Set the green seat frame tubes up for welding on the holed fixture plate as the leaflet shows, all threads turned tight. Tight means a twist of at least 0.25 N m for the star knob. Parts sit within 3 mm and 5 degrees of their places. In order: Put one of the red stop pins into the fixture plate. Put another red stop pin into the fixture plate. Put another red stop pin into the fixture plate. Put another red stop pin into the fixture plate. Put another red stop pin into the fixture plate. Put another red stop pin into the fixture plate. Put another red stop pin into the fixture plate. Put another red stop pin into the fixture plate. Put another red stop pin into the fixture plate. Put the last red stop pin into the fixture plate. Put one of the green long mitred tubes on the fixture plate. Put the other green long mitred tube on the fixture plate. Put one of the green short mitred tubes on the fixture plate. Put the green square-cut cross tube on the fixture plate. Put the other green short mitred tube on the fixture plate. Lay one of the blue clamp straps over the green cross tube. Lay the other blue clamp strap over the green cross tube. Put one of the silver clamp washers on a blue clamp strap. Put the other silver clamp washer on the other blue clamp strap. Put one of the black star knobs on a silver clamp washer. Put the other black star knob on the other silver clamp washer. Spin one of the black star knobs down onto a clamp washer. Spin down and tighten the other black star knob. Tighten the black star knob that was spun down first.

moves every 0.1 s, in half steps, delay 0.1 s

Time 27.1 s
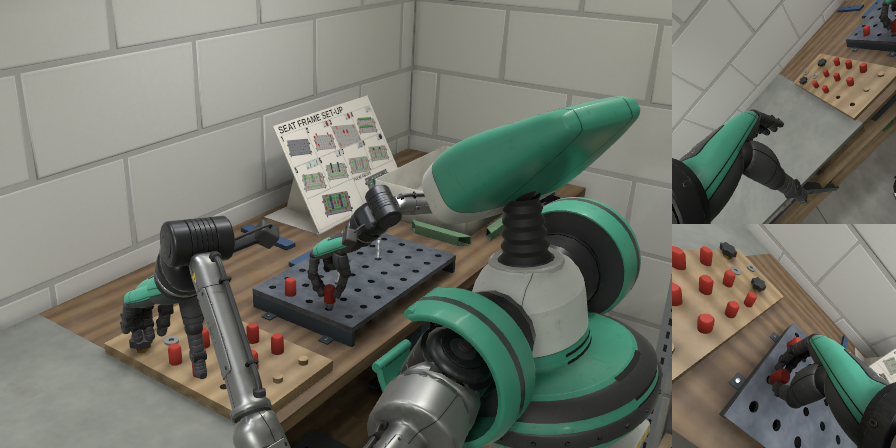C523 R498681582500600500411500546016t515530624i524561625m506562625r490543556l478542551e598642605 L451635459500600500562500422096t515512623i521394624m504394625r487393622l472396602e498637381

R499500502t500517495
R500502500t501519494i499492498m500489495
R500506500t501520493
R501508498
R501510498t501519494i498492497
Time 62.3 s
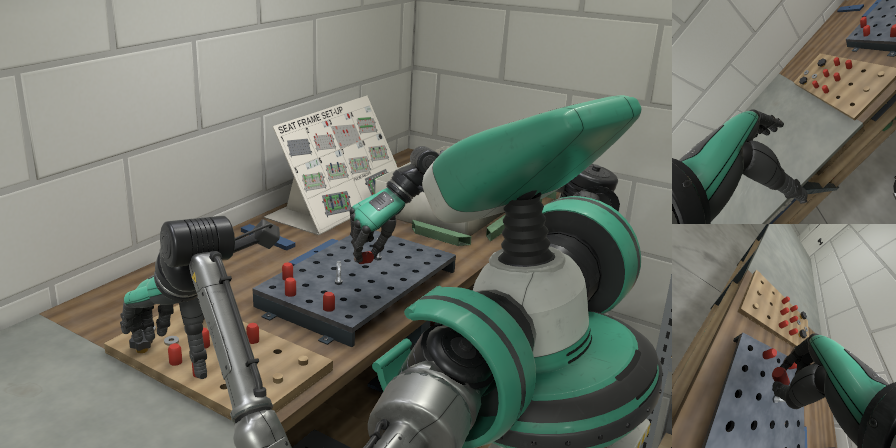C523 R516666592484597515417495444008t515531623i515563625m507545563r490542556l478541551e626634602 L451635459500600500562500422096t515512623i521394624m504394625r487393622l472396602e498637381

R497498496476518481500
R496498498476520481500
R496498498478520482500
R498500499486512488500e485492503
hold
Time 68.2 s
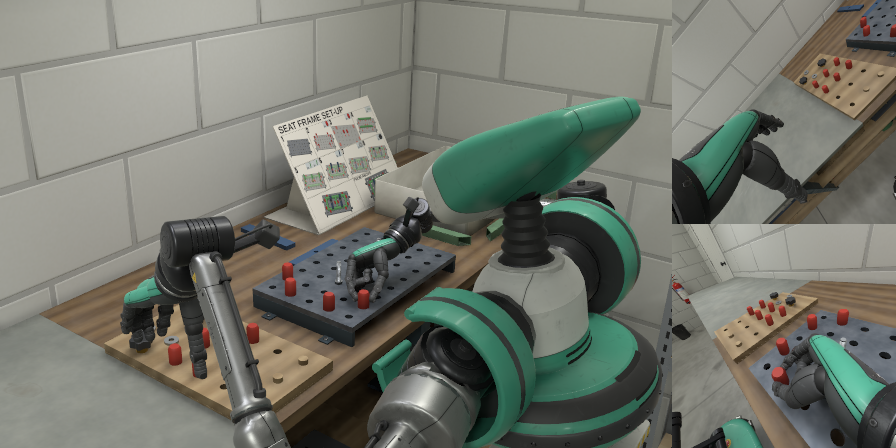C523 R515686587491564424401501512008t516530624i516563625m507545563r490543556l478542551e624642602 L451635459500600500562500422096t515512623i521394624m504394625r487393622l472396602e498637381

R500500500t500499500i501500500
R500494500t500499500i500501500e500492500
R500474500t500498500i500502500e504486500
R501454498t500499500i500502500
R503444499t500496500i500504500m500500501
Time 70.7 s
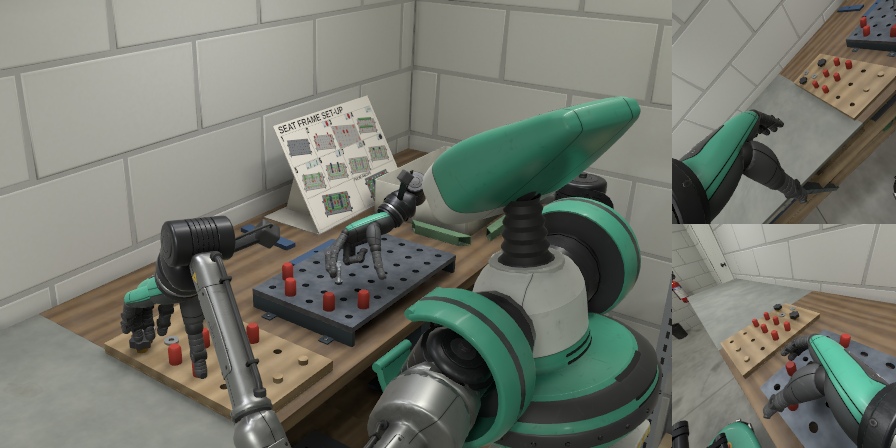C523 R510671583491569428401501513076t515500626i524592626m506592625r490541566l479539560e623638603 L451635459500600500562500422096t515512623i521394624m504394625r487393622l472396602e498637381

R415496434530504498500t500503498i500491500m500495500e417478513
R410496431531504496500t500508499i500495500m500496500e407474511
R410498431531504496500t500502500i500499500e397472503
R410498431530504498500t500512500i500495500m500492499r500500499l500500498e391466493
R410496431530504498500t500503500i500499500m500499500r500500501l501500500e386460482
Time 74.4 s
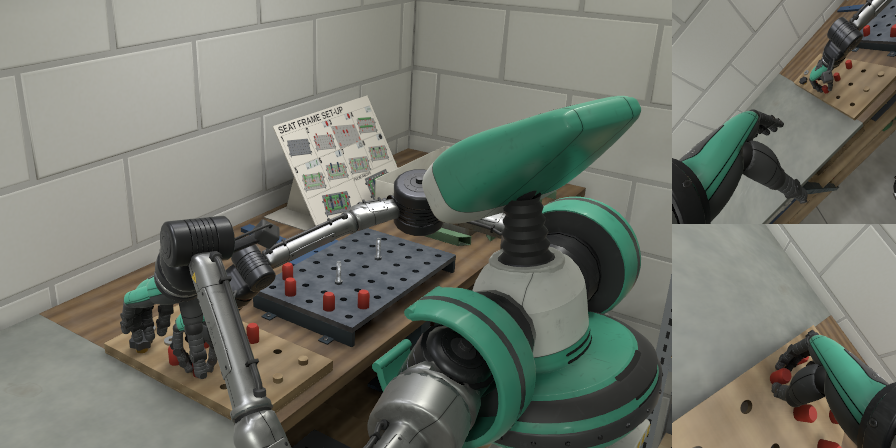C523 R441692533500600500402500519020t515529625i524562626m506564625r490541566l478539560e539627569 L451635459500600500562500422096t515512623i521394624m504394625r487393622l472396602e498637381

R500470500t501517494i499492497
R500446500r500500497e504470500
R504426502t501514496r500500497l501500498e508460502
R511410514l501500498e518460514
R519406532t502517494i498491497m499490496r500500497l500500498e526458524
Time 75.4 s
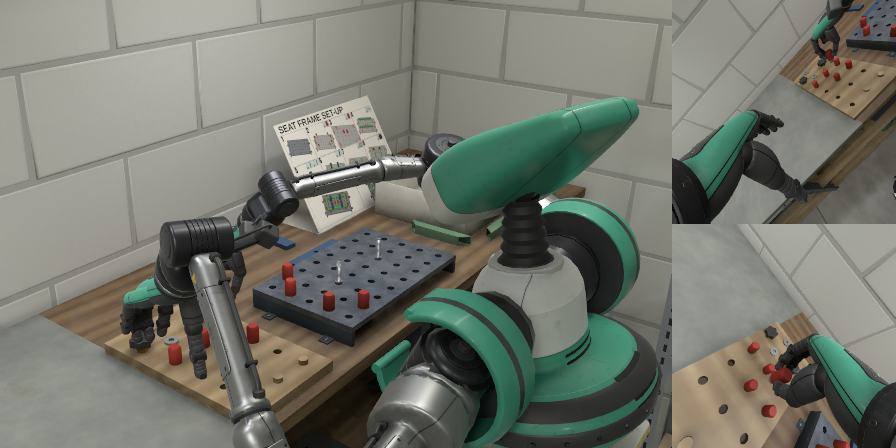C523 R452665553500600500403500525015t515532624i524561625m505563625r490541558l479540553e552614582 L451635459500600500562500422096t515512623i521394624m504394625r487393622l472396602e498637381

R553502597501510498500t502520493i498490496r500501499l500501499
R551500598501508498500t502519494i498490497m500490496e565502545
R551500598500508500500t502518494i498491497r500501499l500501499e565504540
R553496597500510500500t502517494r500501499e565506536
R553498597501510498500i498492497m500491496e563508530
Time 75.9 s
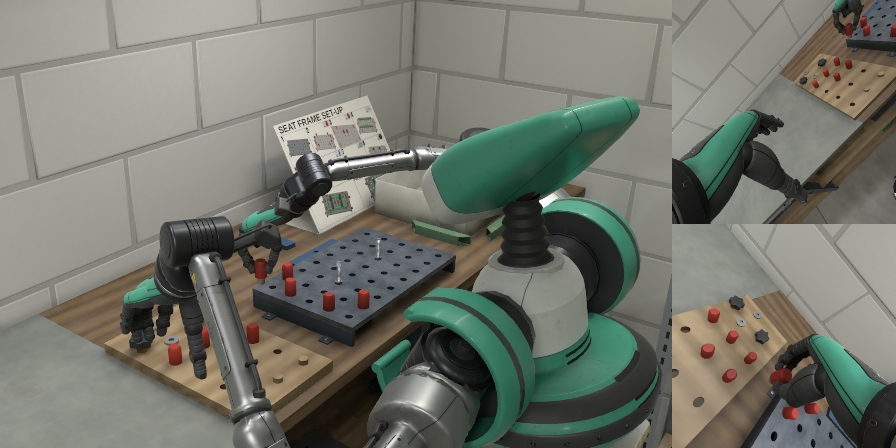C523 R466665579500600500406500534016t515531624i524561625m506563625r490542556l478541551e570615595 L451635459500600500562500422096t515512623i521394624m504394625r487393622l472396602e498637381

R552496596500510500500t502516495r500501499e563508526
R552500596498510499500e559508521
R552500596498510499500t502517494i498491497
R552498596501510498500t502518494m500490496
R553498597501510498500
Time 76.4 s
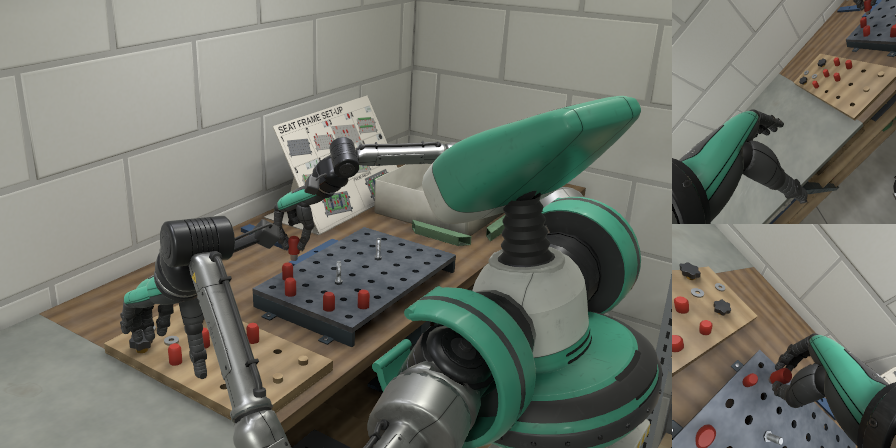C523 R481665606500600500410500543016t515531624i524561625m506563625r490543556l478542551e587618602 L451635459500600500562500422096t515512623i521394624m504394625r487393622l472396602e498637381

R551498598500508500500t502519494
R552498596500508500500i499490497e539508507
R553498597500510500500e541504503
R553498597500510500500e532510503
R552498596502510501500e528512503
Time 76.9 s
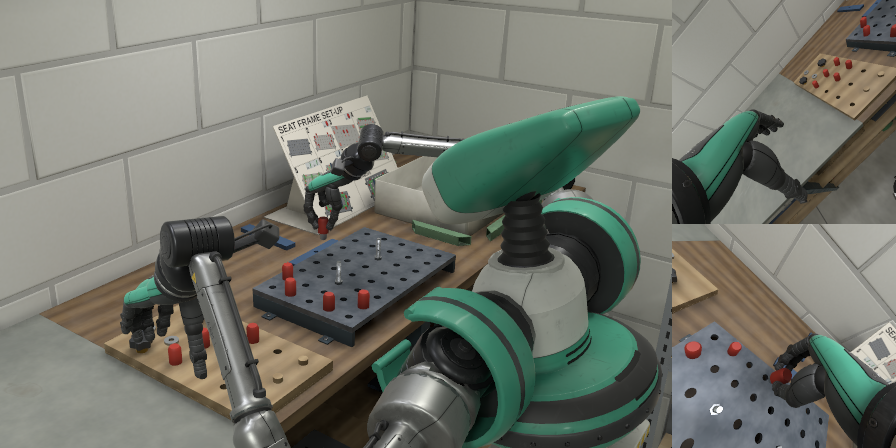C523 R495665633500600500414500551015t515531624i524561625m506563625r490543556l478542551e599621604 L451635459500600500562500422096t515512623i521394624m504394625r487393622l472396602e498637381

R550498595502510501500t502517494i498491497e520506501
R550500595500510500500e511506501
R548510590500510500500e509508500
R544532581500510500500
R531552558
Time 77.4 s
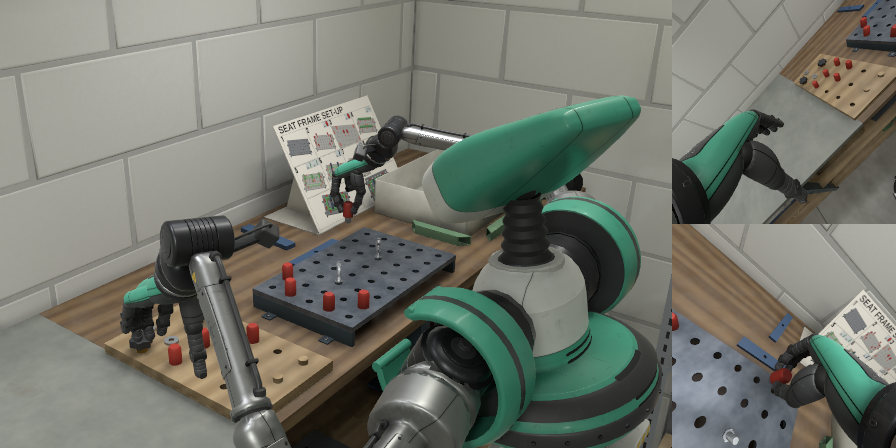C523 R509667658500600500419500559016t515531624i524561625m506563625r490543556l478542551e604624605 L451635459500600500562500422096t515512623i521394624m504394625r487393622l472396602e498637381

R517564533
R506554514
R503532504
R501514498
R501504498
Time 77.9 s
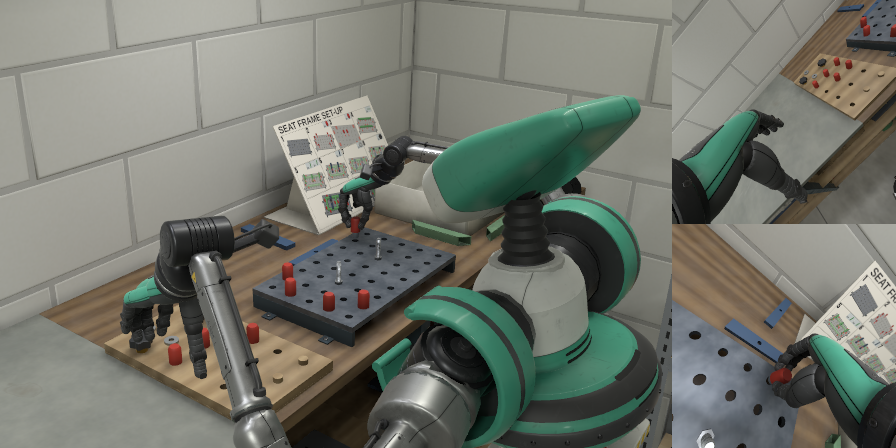C523 R513680665500600500420500560016t515531624i524561625m506563625r490543556l478542551e604629605 L451635459500600500562500422096t515512623i521394624m504394625r487393622l472396602e498637381

R500502500
R500502500
hold
hold
hold
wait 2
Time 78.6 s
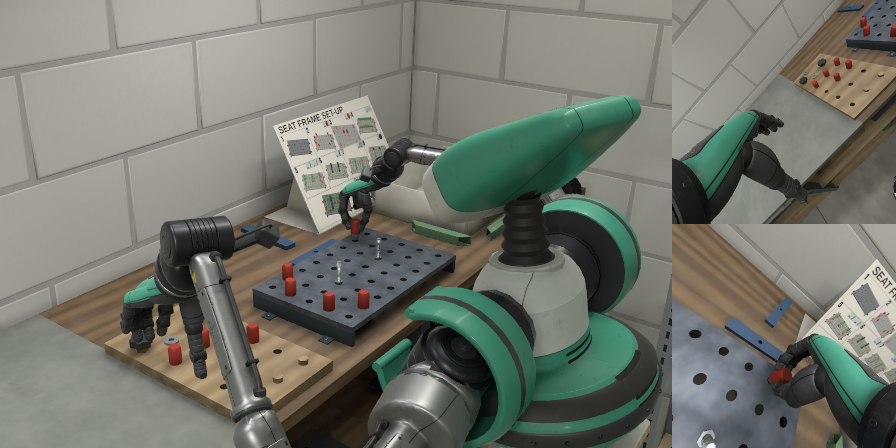C523 R513681665500600500420500560016t515531624i524561625m506563625r490543556l478542551e604629605 L451635459500600500562500422096t515512623i521394624m504394625r487393622l472396602e498637381

R500498500505500498500
R500500500510500498500
R500504500
R500506500
R500510500502500501500
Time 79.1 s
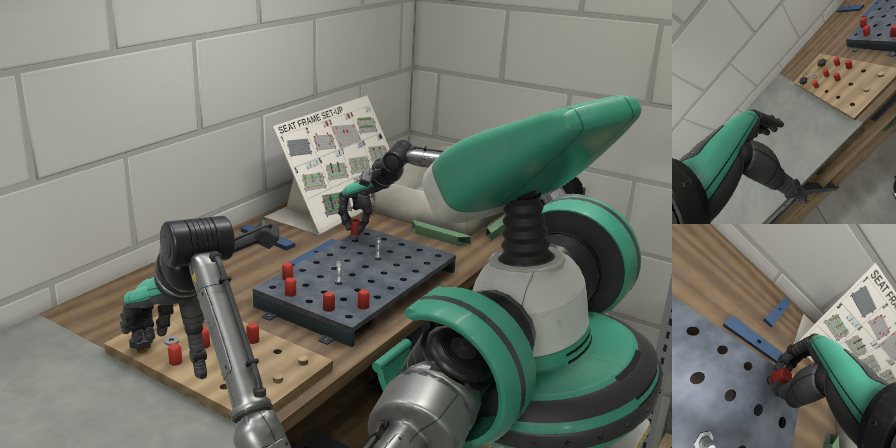C523 R513682665501600504420498560016t515531624i524561625m506563625r490543556l478542551e605629605 L451635459500600500562500422096t515512623i521394624m504394625r487393622l472396602e498637381

R500510500
R500510500
R500510500
R500508500
R500508500
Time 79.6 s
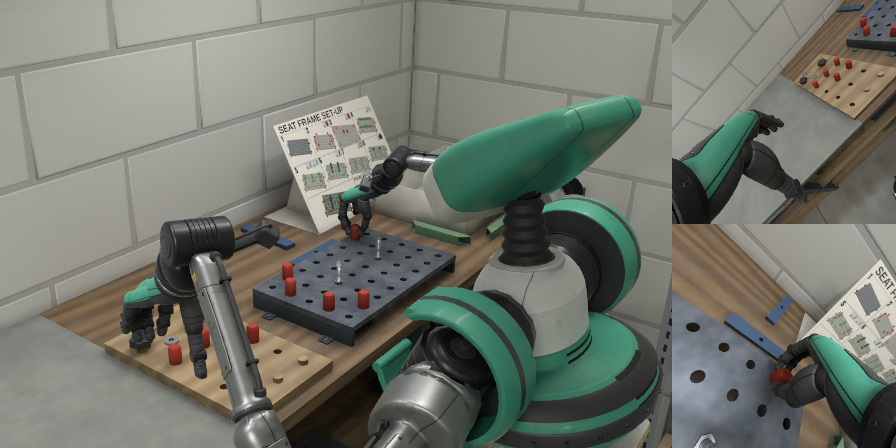C523 R513685665501600505420498560016t515531624i524560625m506563625r490543556l478542551e605630605 L451635459500600500562500422096t515512623i521394624m504394625r487393622l472396602e498637381

R500506500
R500506500
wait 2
Rt502513496i498493497m500493497
R500500500t501504499i499498499m500497499
R500498500t500499500i500501500m500501500
R500494500t500499500i500501500m500501500
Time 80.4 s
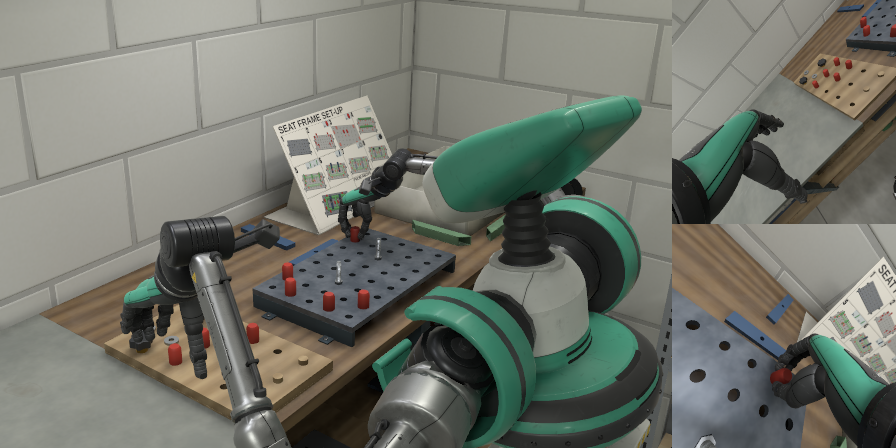C523 R513686665501600505420498560016t515530624i524561625m506563625r490543556l478542551e605631605 L451635459500600500562500422096t515512623i521394624m504394625r487393622l472396602e498637381

R501480498t500498500i500502500m500502500
R501462498t500498500i500502500m500502500e503482499
R497438492t500495500i500507500m500506500r500499501l500499501
R491426478t500489500i500513500m500511500r500499502
R475444449498494499500t500485500i500517500m500515500r500499505l501498505
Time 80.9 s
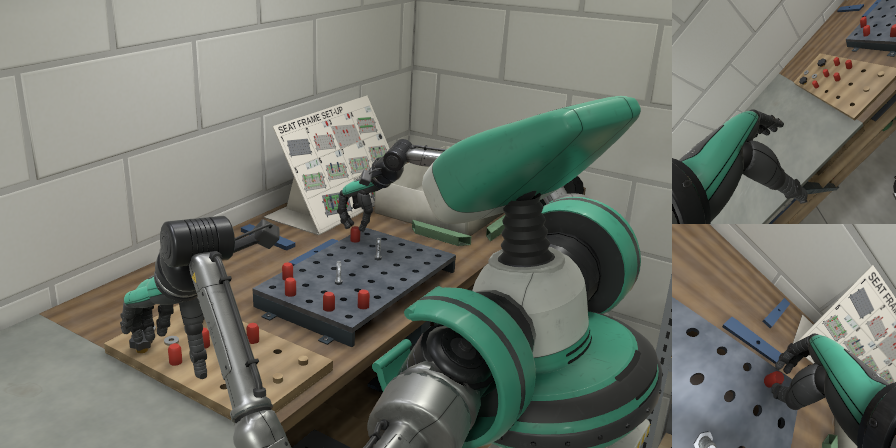C523 R512679664501600505420498560024t515527624i524564625m506566625r490543556l478541551e605628605 L451635459500600500562500422096t515512623i521394624m504394625r487393622l472396602e498637381

R460472421498488499500r500499504l501499504
R452490406498484499500r500499507e494490499
R451498403498486499500i499502500l500501503e489490499
R451500403498486499500r500499505l500500503e480490499
R451502403498486499500r500500502e476492499
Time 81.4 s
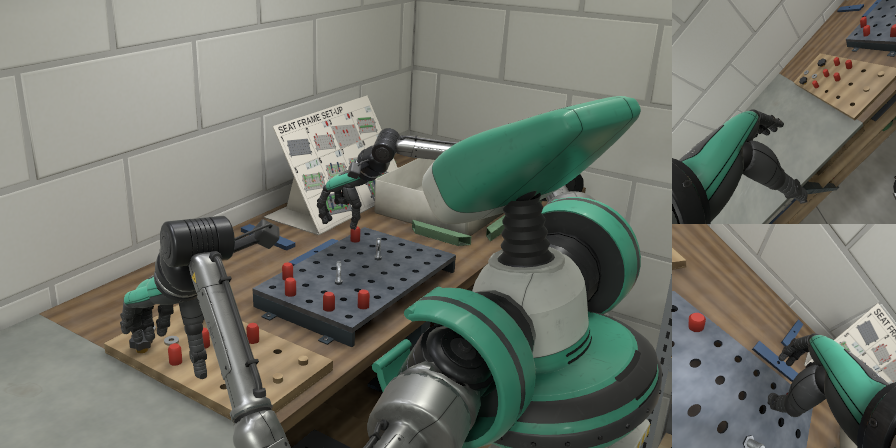C523 R502670644500600504414498552054t515512624i524581625m506581625r490540563l479540556e604624605 L451635459500600500562500422096t515512623i521394624m504394625r487393622l472396602e498637381

R451498403499486502500r500500501e474488498
R452502401497486501500l500500501
R449498402497486501500
R451500403498486499500
R451500403500486500500e453488491
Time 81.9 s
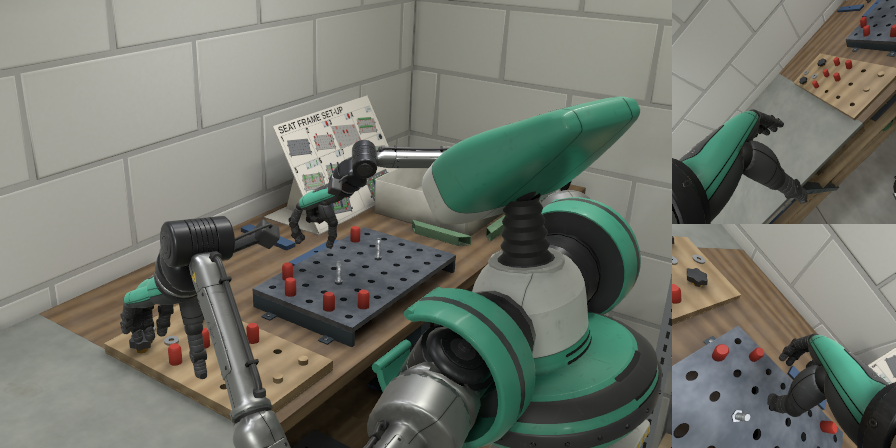C523 R488671617500600503408499540055t515512624i523581625m506581625r490540566l478540559e596622604 L451635459500600500562500422096t515512623i521394624m504394625r487393622l472396602e498637381

R451498403500486500500l501499501e452486489
R451498403498486499500e446488486
R451500403498486499500e441494483
R449500402497486501500e439494480
R449498402497486501500e437490474
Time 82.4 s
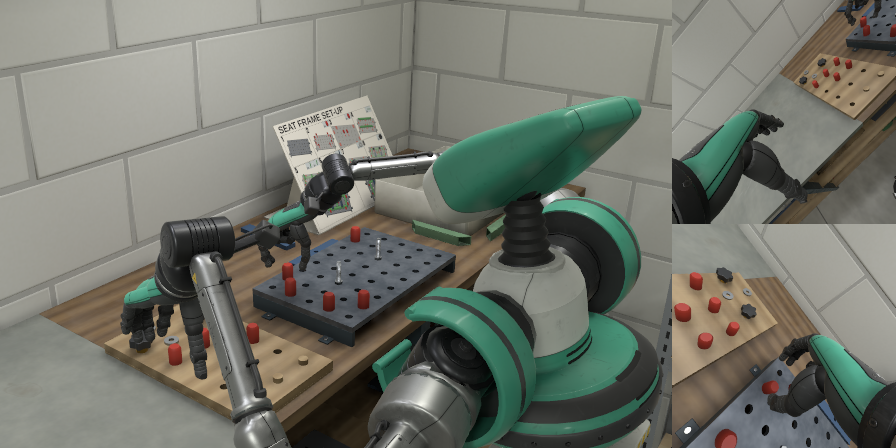C523 R474671591501600502404500527055t515512624i523581625m506581625r490540566l479539560e582620601 L451635459500600500562500422096t515512623i521394624m504394625r487393622l472396602e498637381

R453500404498486499500e436496472
R451496403499486502500e436496467
R451502403499486502500e434496462
R452502406499484502500e438498459
R457516413498486499500e442506459
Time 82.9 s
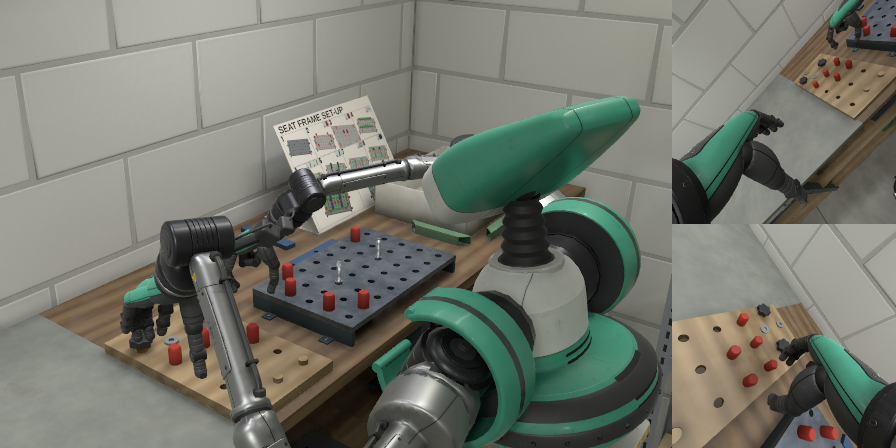C523 R460671564500600501401500514055t515512624i523581625m506581625r490540566l479539560e564618593 L451635459500600500562500422096t515512623i521394624m504394625r487393622l472396602e498637381

R462530424498488499500
R474548451
R486550475
R496536491
R499516497
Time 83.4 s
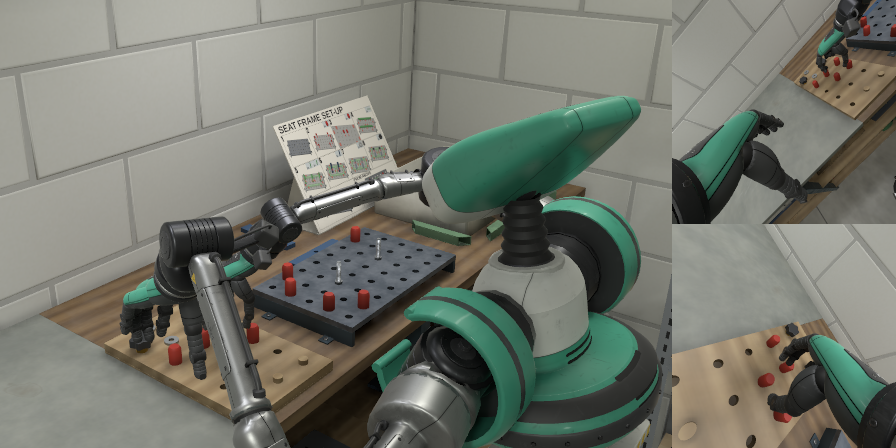C523 R452680547501600500400501506055t515512624i523581625m506581625r490540566l479539560e552622585 L451635459500600500562500422096t515512623i521394624m504394625r487393622l472396602e498637381

R500506500
hold
R502502501
R502502501
R500502500
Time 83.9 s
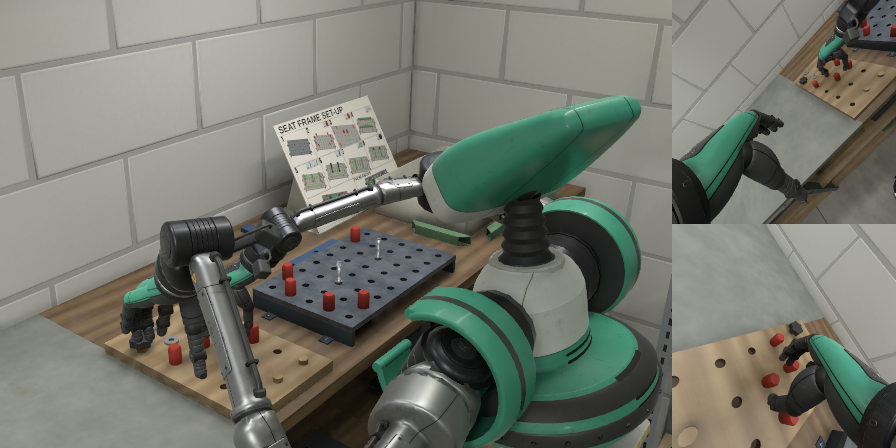C523 R451682547501600500400501506055t515512624i523581625m506581625r490540566l479539560e552623584 L451635459500600500562500422096t515512623i521394624m504394625r487393622l472396602e498637381

R500502500
hold
hold
hold
R502510501501500503500t500506500i500494500m500494500
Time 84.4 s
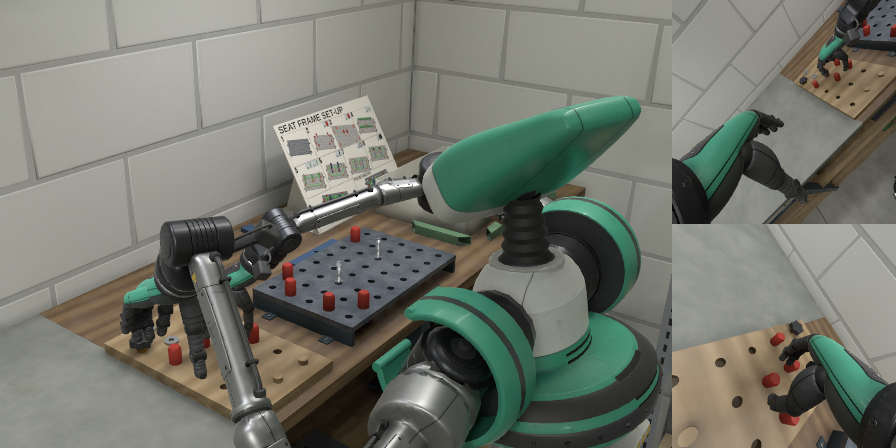C523 R451683547501600500400501506055t515512624i523581625m506581625r490540566l479539560e552624584 L451635459500600500562500422096t515512623i521394624m504394625r487393622l472396602e498637381

R502522501t500512500i500489500m500489500
R502530501t500512500i500488500m500488500
R500532500t500511500i500488500m500488500
R500530500t500509500i500489500m500489500e496508498
R500522500t500509500i500495500m500495500
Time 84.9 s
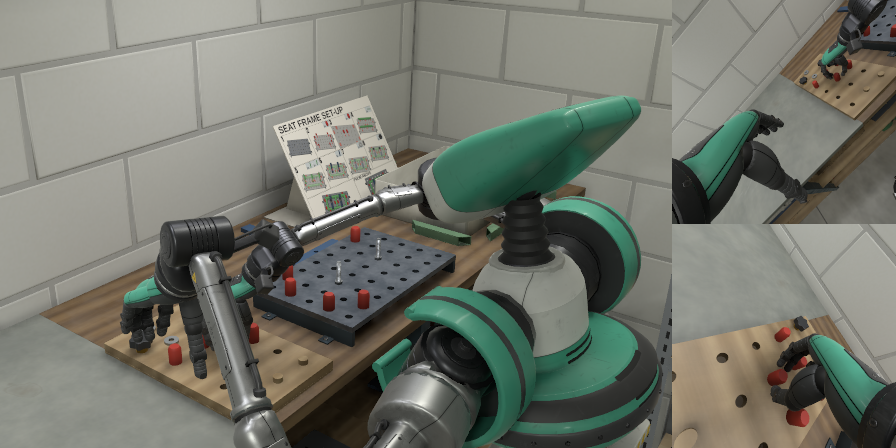C523 R452690547500600500400500506027t515525624i523567625m506567626r490540566l479539560e551626585 L451635459500600500562500422096t515512623i521394624m504394625r487393622l472396602e498637381

R500510500t500502500i500495500m500495500
R500500500t500498500i500499500m500499500
R500486500t501509497i499494498m500493497r500500499l500500499
R501472498t502520493i498489496m499489495r500500497l500500497
R503448499t503527490i498486495m499486493l501500497
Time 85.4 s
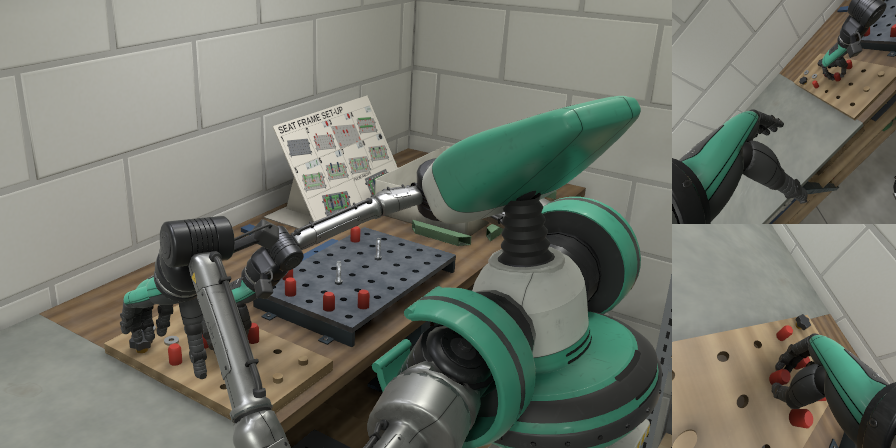C523 R452690547500600500400500506018t515529624i523561625m506562625r490540565l479539559e551627585 L451635459500600500562500422096t515512623i521394624m504394625r487393622l472396602e498637381

R504428502r500500497
R514410512t501519494i499490497m500490496r500500497l501501497e517456506
R527406521t501520494m500489496
R547422540500504500500t501521492i498489496m500488495r500500497
R566450556500508500500t501522492r500500497l500500498
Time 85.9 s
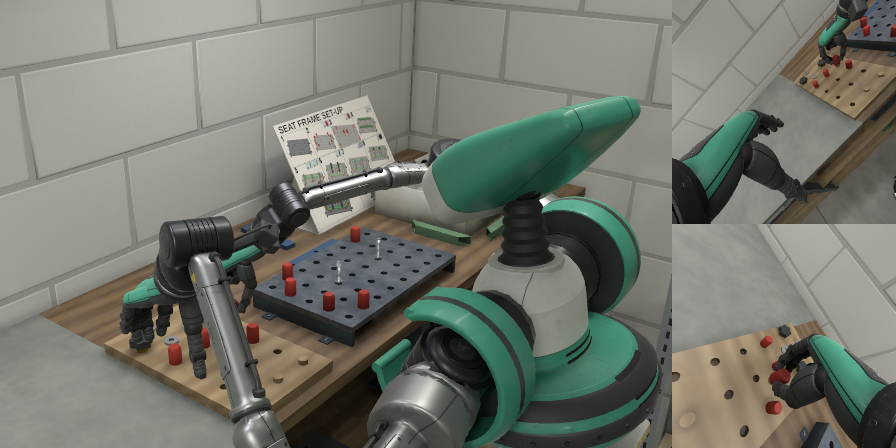C523 R456670550499600500400499506015t516531624i524560625m506562625r491540561l479540555e556618587 L451635459500600500562500422096t515512623i521394624m504394625r487393622l472396602e498637381

R575474568500514500500t501520493i498490496m500489495l500500498e576484546
R581490571499518497500t501518494i498491497r499501497l500500498e584488543
R582498572499518497500t501517494m500490495l500501498e585500541
R581498573500516500500t500517495m500490496e592506536
R583504574501514498500t500516495i498492497r500501499l500501499e592514531
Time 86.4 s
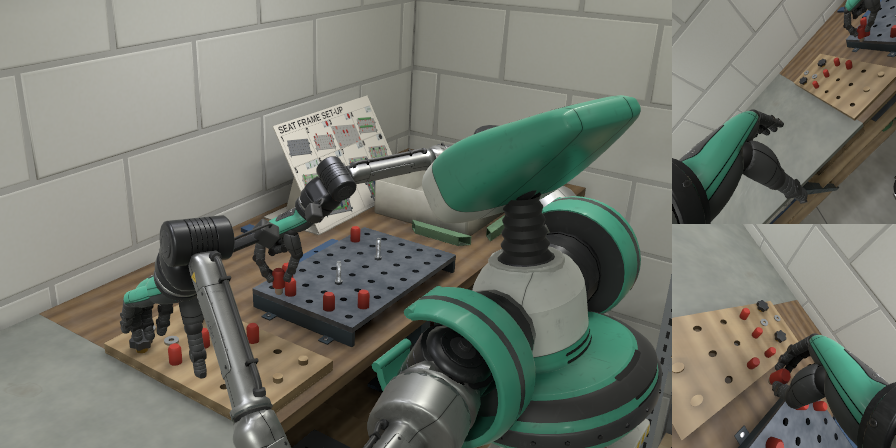C523 R476665568499600500402499520016t516530624i524560625m506562625r490541557l479540552e577615598 L451635459500600500562500422096t515512623i521394624m504394625r487393622l472396602e498637381

R583500574501514498500r500502499l500501499e594512523
R584500573498514499500e593516516
R584500573498514499500m499491496e594520510
R584500573501514498500e595520504
R584500573501514498500t501517495m500490496
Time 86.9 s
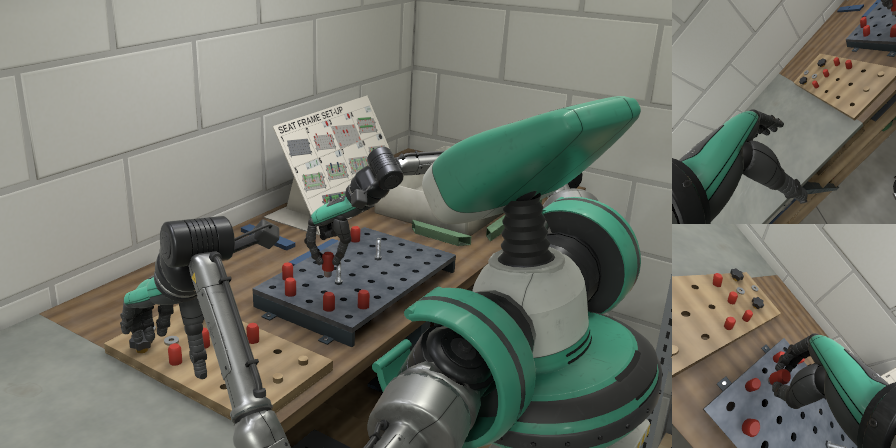C523 R499665588499600500405499533016t515530624i523560625m506562625r490543556l478542551e603619604 L451635459500600500562500422096t515512623i521394624m504394625r487393622l472396602e498637381

R582500572501514498500t501518494
R582500572499514497500i499491497
R581498573498514499500
R581500573500514500500i499492497
R582500572500514500500
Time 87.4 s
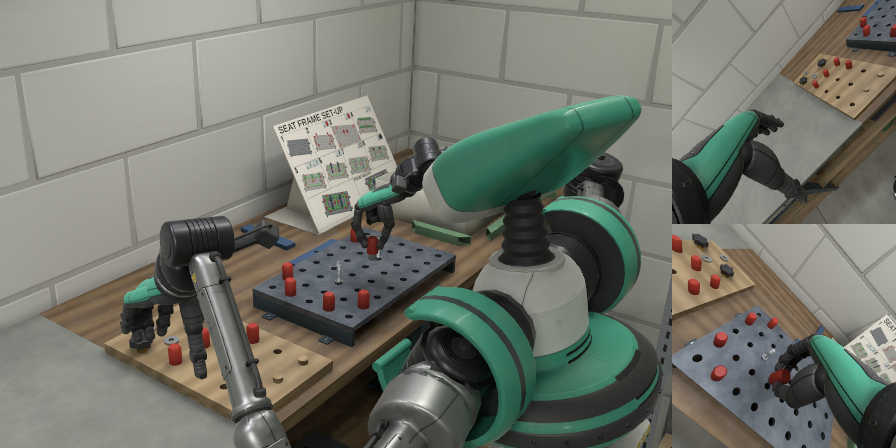C523 R522665608499600500411500545016t515530624i524560625m507562626r490543556l478542551e627627601 L451635459500600500562500422096t515512623i521394624m504394625r487393622l472396602e498637381

R582498572501514498500
R579498570501514498500
R576502566500516500500
R572516562500514500500e542526470
R565530558500510500500e537526472
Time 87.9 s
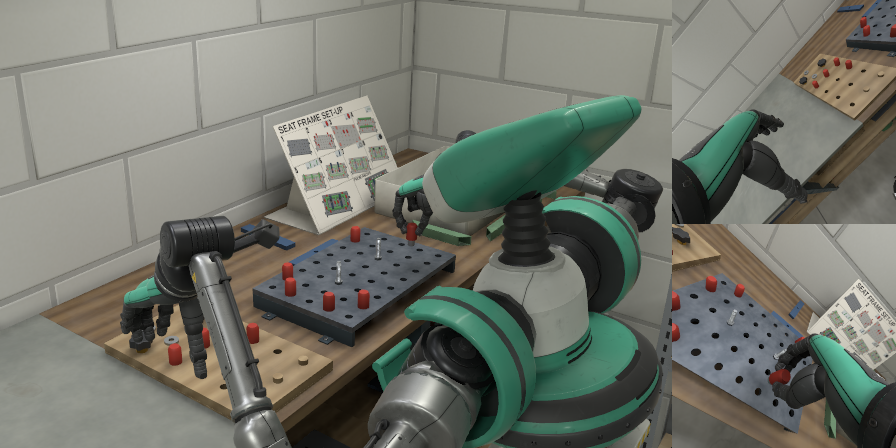C523 R544666627499600500418499557016t515530624i524560625m507562626r490543556l478542551e644634592 L451635459500600500562500422096t515512623i521394624m504394625r487393622l472396602e498637381

R546550542501506498500e525522477
R526560524
R511552510
R504536502
R500518500
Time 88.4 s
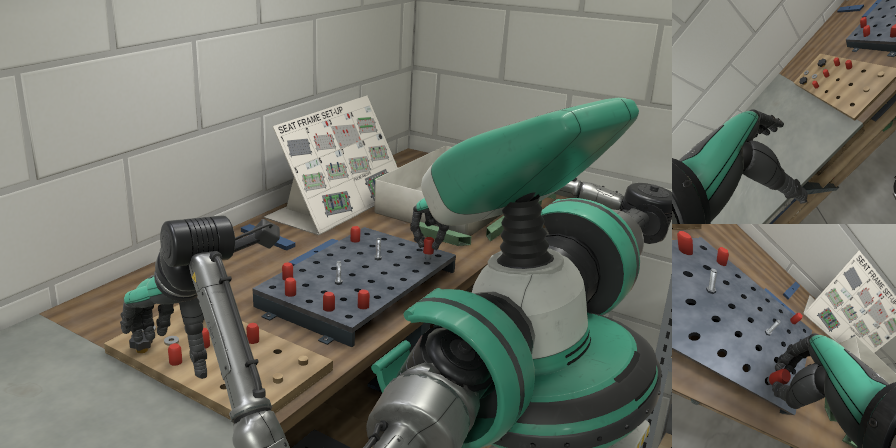C523 R553679635500600501420500560016t515530624i524560625m507562626r490543556l478542551e650639587 L451635459500600500562500422096t515512623i521394624m504394625r487393622l472396602e498638381

hold
R500500500
R499500497
hold
R500500500
Rt502517495i498493498m499490495
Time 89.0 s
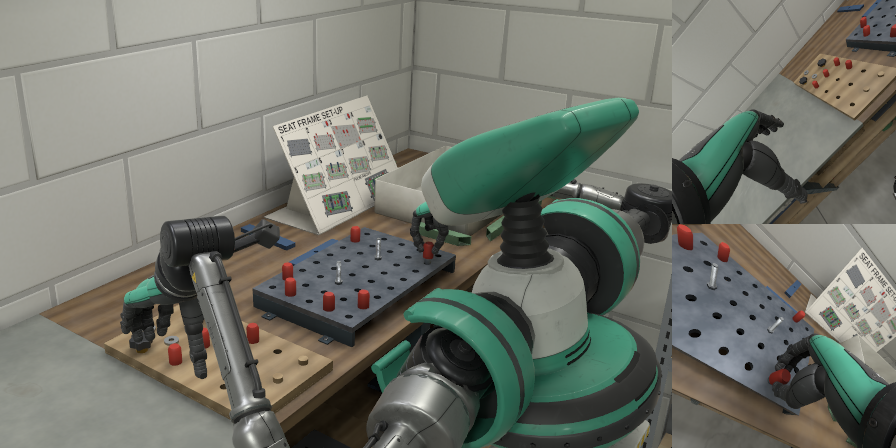C523 R553681635500600501420500560016t515530624i524560625m507562626r490543556l478542551e651639587 L451635459500600500562500422096t515512623i521394624m504394625r487393622l472396602e498638381

hold
hold
R497498501503500499500
R496498503508500497500
hold
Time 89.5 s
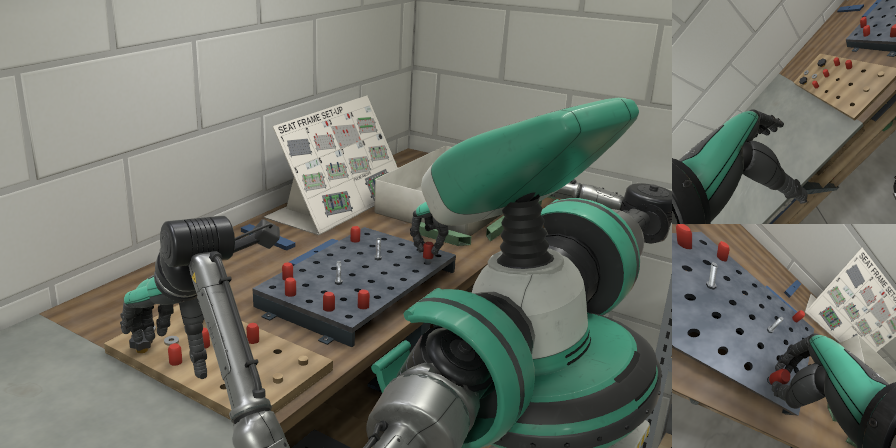C523 R553681635500600501420499560016t516530624i523560625m506561625r490543556l478542551e650639587 L451635459500600500562500422096t515512623i521394624m504394625r487393622l472396602e498638381

R500502500
R501506498
R501510498
R502514501
R500498500500500500500t500519493i499492497
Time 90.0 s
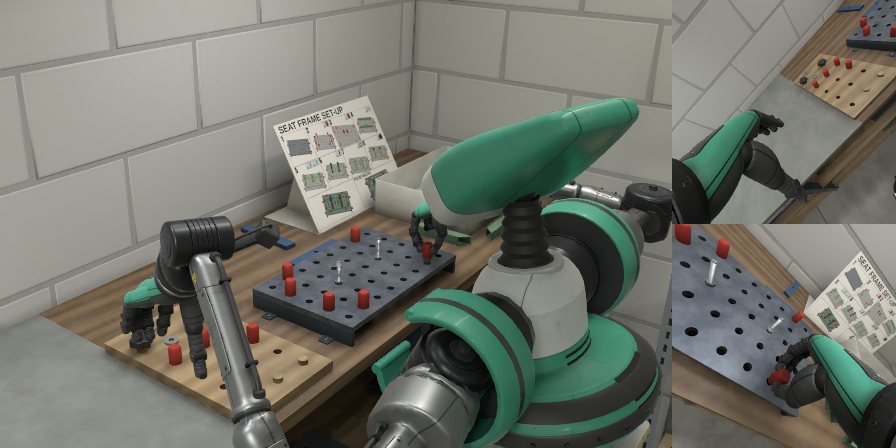C523 R552681635501600505420498560016t516530624i523560625m506561625r490543556l478542551e650639587 L451635459500600500562500422096t515512623i521394624m504394625r487393622l472396602e498637381

R502498501
hold
hold
hold
hold
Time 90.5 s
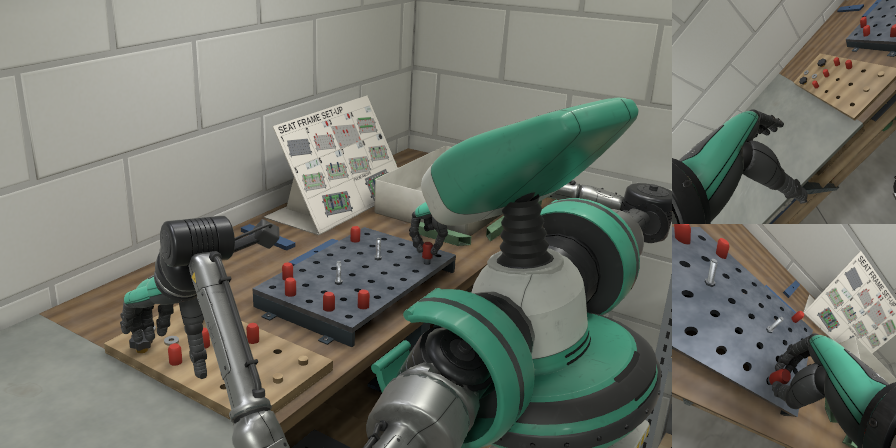C523 R553681635501600505420498560015t516530623i524560625m506562625r490543556l478542551e651639587 L451635459500600500562500422096t515512623i521394624m504394625r487393622l472396602e498638381

R500496500498500499500
R500494500
R500492500
hold
hold
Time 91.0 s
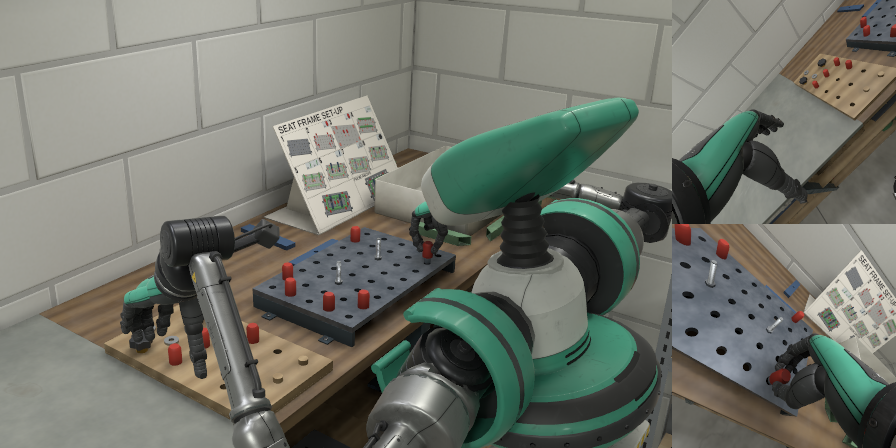C523 R553681635501600504420499560015t515531623i524560625m506562625r490543556l478542551e650638587 L451635459500600500562500422096t515512623i521394624m504394625r487393622l472396602e498638381

R500498500
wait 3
R500498500499500502500
R501500498498500504500
R501502498
R500506500
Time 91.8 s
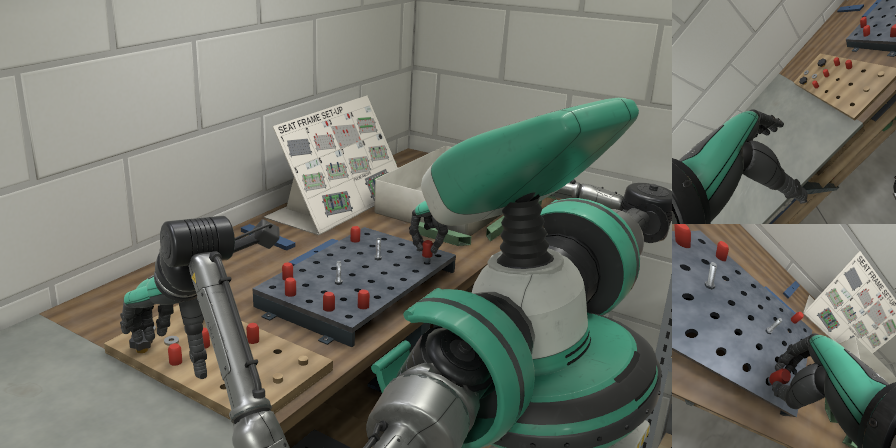C523 R553680635500600503420498560015t515531623i524560625m506562625r490543556l478542551e651639587 L451635459500600500562500422096t515512623i521394624m504394625r487393622l472396602e498638381

R500508500
R500510500
R500512500
R500512500
R500508500
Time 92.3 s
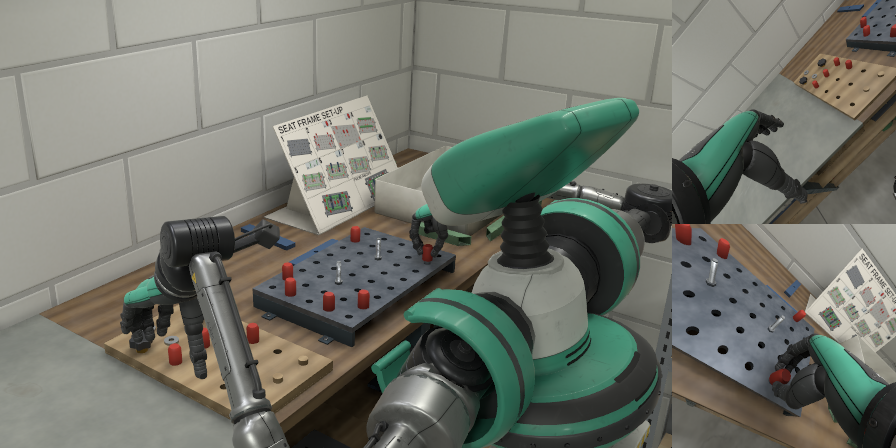C523 R553683635500600503420498560015t515530623i524560625m506562625r490543556l478542551e651639587 L451635459500600500562500422096t515512623i521394624m504394625r487393622l472396602e498638381

R500508500
R500508500
hold
hold
Rt500515496i499493498m500492497
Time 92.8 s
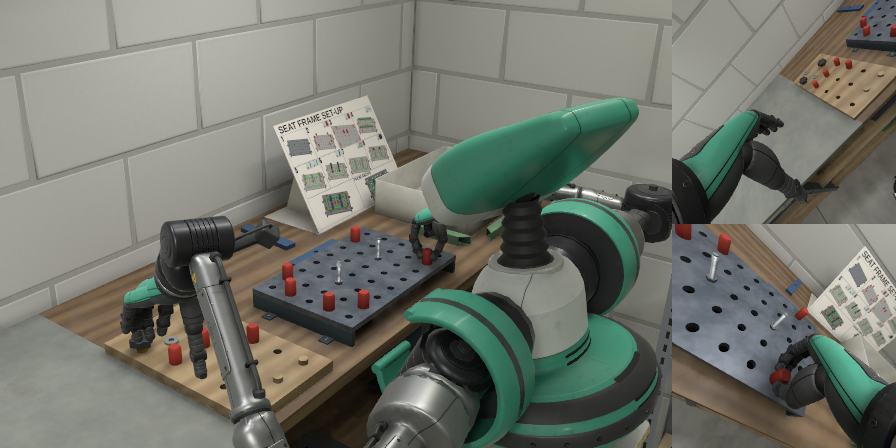C523 R553685635500600503420498560015t515531623i524560625m506562625r490543556l478542551e651639587 L451635459500600500562500422096t515512623i521394624m504394625r487393622l472396602e498638381

Rt500505499i500498499m500497499
R500498500t500499500i500501500m500501500
R500494500t500499500i500502500
R500482500t500498500i500502500m500502500
R498464499t500498500i500502500m500502500
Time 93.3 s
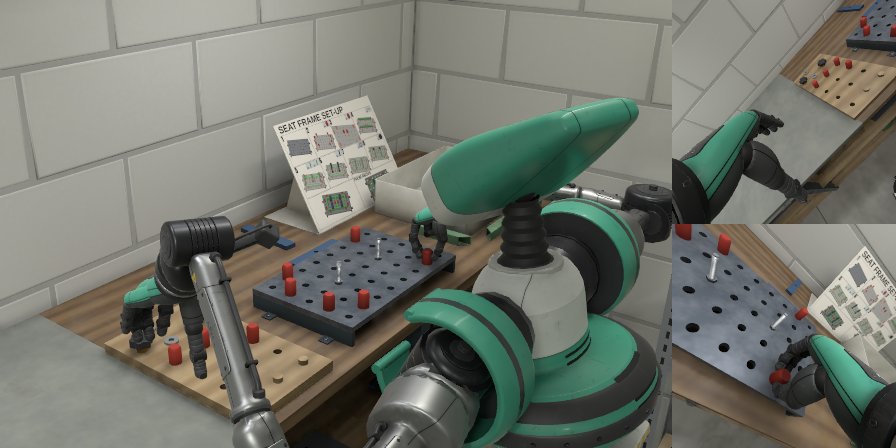C523 R553685635500600503420498560019t515529624i524562625m506564626r490543556l478542551e651639587 L451635459500600500562500422096t515512623i521394624m504394625r487393622l472396602e498638381

R495442493t500495500i500507500m500506500r500499501l500499501
R483430485t500489500i500512500m500511499r500497503
R457450465498494499500t500485501i499517501m500515500r500498506l500499504
R433476443498486499500t500489500i499513500m500512500r500499504l500499504
R419494434501484498500t500494500r500500503l501499506
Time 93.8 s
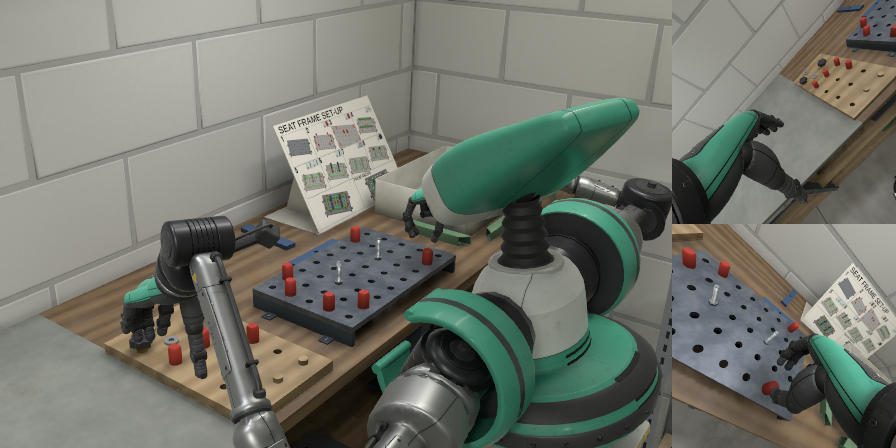C523 R548671631500600503419498559041t515519624i524574625m506574625r490540559l478540552e648637590 L451635459500600500562500422096t515512623i521394624m504394625r487393622l472396602e498638381

R418498433500486500500r500500502
R419500431498486499500r500500502l500500503
R419498431500486500500r500500502l500500502e433478533
R418498431499488502500r500500502e428474530
R419498431499488502500r500500502e426474525
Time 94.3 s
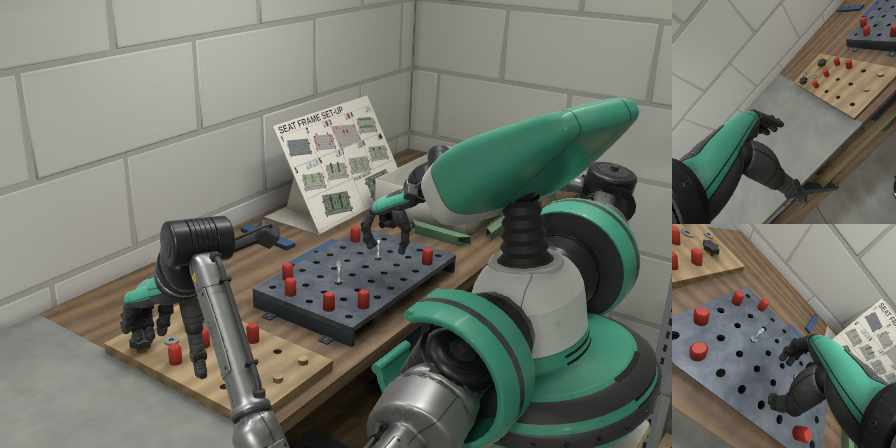C523 R525671613501600502412499547054t515513624i523581625m506581625r490540563l478540558e632632599 L451635459500600500562500422096t515512623i521394624m504394625r487393622l472396602e498637381

R418500433500486500500r500500502e421476522
R418498433500486500500e413474516
R419500431499486502500r500500501
R419498431499486502500
R418500431498486499500
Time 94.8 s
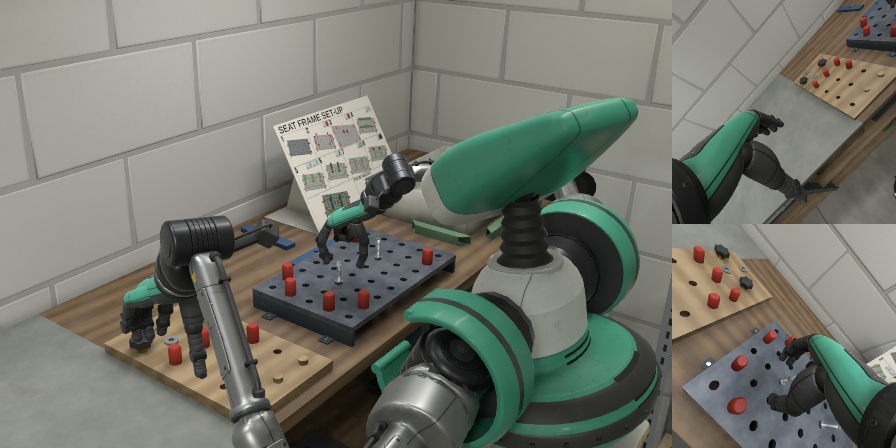C523 R503671594500600502406499535054t515513624i523581625m506581625r490540566l478539559e609625605 L451635459500600500562500422096t515512623i521394624m504394625r487393622l472396602e498637381

R418500433500486500500e405484492
R418498433499486502500e411484486
R420498432499486502500e410486478
R420498432499484502500
R421504435499484502500
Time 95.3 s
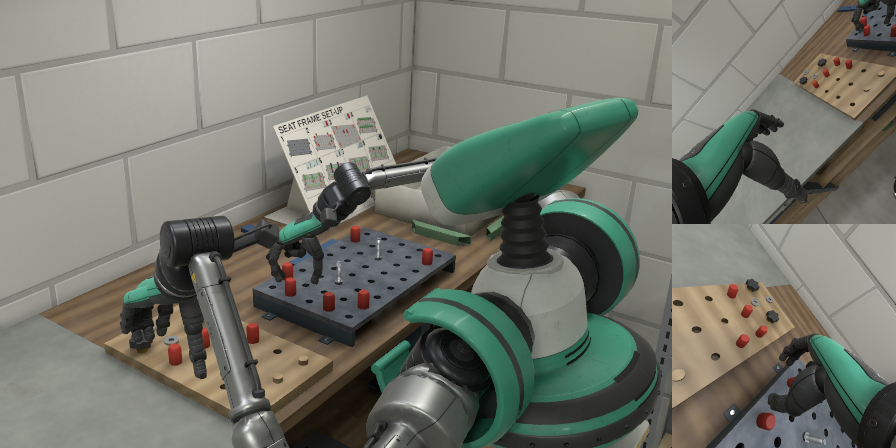C523 R480671576501600501403500522054t515513624i523581625m506581625r490540566l478539559e584621602 L451635459500600500562500422096t515512623i521394624m504394625r487393622l472396602e498637381

R429520441499488502500
R440540451500492500500
R462550469e456518480
R482548486e480512490
R495530497e495508497
